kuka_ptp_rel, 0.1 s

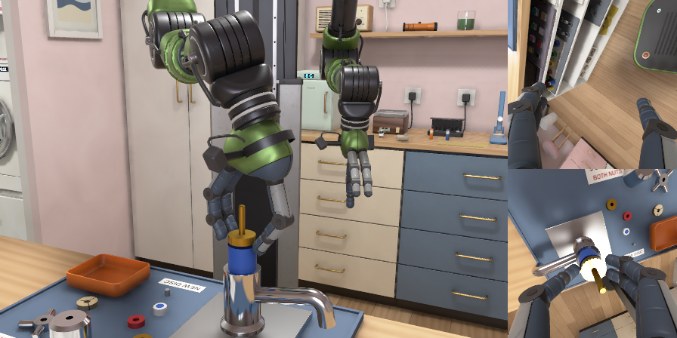R joints -20 38 56 17 -71 142, 666 7 150, -11 -17 -98, -55 -81 20, 37, tips 0 -27 146, 12 27 147, -12 27 147. L joints 0 -39 129 0 -104 0, 254 221 84, 44 0 -90, -90 0 -44, 126, tips 0 75 145, 12 -74 147, -12 -74 147. Torso joints 779. Base. Camera 1268 41 375, -97 -3 -22, -3 100 0

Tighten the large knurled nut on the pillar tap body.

R: PTP_REL {A1 0.06, A2 1.42, A3 -2.64, A4 2.16, A5 -4.85, A6 -12.24}
R: GRIP(38.2)
L: PTP_REL {A1 0.09, A2 0.02, A3 -0.03, A4 -0.01, A5 -0.01, A6 -0.09}
